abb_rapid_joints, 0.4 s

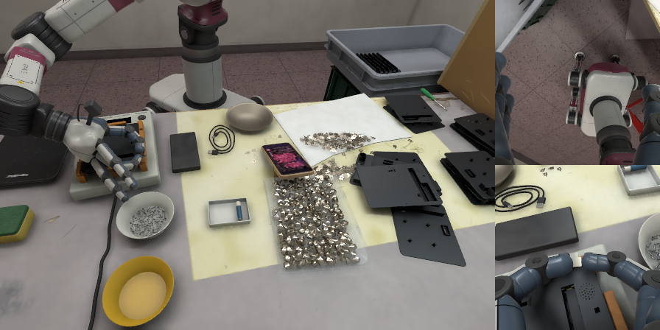R joints 145 135 60 96 121 76 -167, 363 -563 68, 65 55 -52, 63 -78 -5, 7, tips 0 -13 129, 23 100 131, 0 11 131, -23 102 129. L joints 149 47 75 110 121 96 -29, 500 210 323, 0 0 -100, 0 -100 0, 126, tips 0 76 145, 23 -74 147, 0 -74 147, -23 -74 147. Torso joints 119. Camera 787 -799 489, -38 59 -72, 82 57 4
T_ROB_R: MoveAbsJ [145.5,135.5,59.6,96.4,121.1,75.9,-166.7], vmax, fine, tool0;
T_ROB_R: g_MoveTo 7.1;
T_ROB_R: Set_thumb [0.0,-13.4,129.1];
T_ROB_R: Set_index [23.0,100.5,131.1];
T_ROB_R: Set_middle [0.0,11.5,130.8];
T_ROB_R: Set_ring [-23.0,102.3,129.0];
T_ROB_L: MoveAbsJ [148.9,47.0,75.1,110.3,121.2,95.6,-28.7], vmax, fine, tool0;
T_ROB_L: g_MoveTo 126.1;
T_ROB_L: Set_thumb [0.0,75.7,144.9];
T_ROB_L: Set_index [23.0,-74.1,146.5];
T_ROB_L: Set_middle [0.0,-74.1,146.5];
T_ROB_L: Set_ring [-23.0,-74.1,146.5];
Set_torso [119.4];

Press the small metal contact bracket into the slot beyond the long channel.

T_ROB_R: MoveAbsJ [145.6,135.4,59.4,96.1,121.1,75.9,-166.9], vmax, fine, tool0;
T_ROB_R: g_MoveTo 0.0;
T_ROB_R: Set_thumb [0.0,-10.4,128.9];
T_ROB_R: Set_index [23.0,101.9,129.7];
T_ROB_R: Set_middle [0.0,6.5,130.7];
T_ROB_R: Set_ring [-23.0,101.4,129.9];
T_ROB_L: MoveAbsJ [148.8,46.9,75.1,110.3,121.2,95.6,-28.7], vmax, fine, tool0;
